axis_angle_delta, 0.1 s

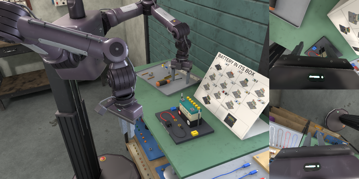R 355 -430 294, 0 1 -100, -87 50 1, 21. L 514 177 148, -5 -14 -99, 93 -37 0, 75. Base. Camera 531 -984 814, -21 83 -52, 98 19 -8

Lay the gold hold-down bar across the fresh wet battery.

right position: 0.0 0.0 0.0
left position: -1.5 4.6 -1.2; rotation: 0.07 -0.03 -1.00 18.6
base: 0.0 0.0 0.0
